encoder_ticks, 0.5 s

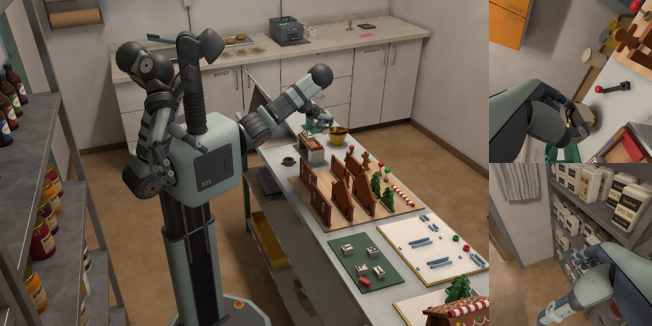R joints 166 -20 -65 66 -75 -47 123, 483 -285 624, 60 29 -75, 26 -95 -16, 81, tips 13 -10 103, 18 89 104, 3 90 105, -11 90 102. L joints 149 52 -114 113 -55 30 -25, -14 689 158, -20 25 -95, -35 -92 -17, 17, tips 11 -19 104, 12 -60 105, 6 -37 53, -8 -36 47. Torso joints 821. Base. Camera 1103 -620 1048, -68 52 -53, 63 77 -6
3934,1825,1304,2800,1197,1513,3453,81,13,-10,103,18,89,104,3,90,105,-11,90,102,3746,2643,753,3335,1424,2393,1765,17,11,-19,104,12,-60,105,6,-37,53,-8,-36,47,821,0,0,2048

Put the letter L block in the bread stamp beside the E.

3932,1826,1303,2799,1198,1514,3451,81,13,-10,103,18,89,104,3,90,105,-11,90,102,3741,2805,638,3192,1303,2324,1754,2,13,-36,99,15,-42,100,6,-37,52,-8,-36,47,821,0,0,2048
